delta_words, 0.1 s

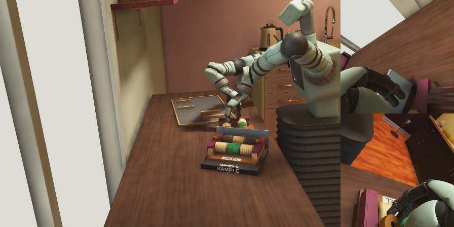R 254 530 1600, 0 100 0, 73 0 -68, 19, tips 12 23 104, 20 54 106, 5 55 105. L 229 522 1442, 0 100 -1, 80 0 60, 32, tips 13 -17 104, 20 -62 105, 5 -61 105. Base. Camera 625, -3 31 95, 100 8 0

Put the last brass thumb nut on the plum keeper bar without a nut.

R away 2 close 15t502512497i499492498m500494498 L right 0 tipaway 0 open 1t500500500i500500500m500499500 B500500500
